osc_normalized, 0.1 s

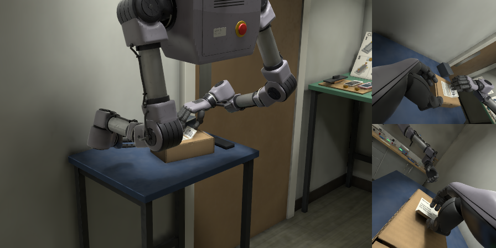R 326 -210 93, 9 41 -91, 19 89 42, 28, tips 15 25 123, 22 69 125, 5 68 125, -13 68 122, -32 67 109. L 311 27 141, -24 -96 -17, -95 20 26, 36, tips 15 -21 125, 23 -72 126, 5 -72 125, -13 -72 122, -33 -72 110. Base. Camera -1146 1102 796, 71 -63 -33, -66 -75 0

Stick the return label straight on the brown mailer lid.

[0.004, 0.013, -0.002, -0.078, 0.021, -0.012, -0.29, -0.001, -0.042, -0.009, 0.002, 0.027, 0.001, 0.000, 0.023, 0.001, -0.002, 0.026, 0.003, -0.011, 0.032, 0.001, 0.000, 0.000, 0.000, 0.000, 0.000, 0.000, 0.26, 0.000, 0.000, 0.000, 0.000, 0.000, 0.000, 0.000, 0.000, 0.000, 0.000, 0.000, 0.000, 0.000, 0.000, 0.000, 0.000, 0.000, 0.000]
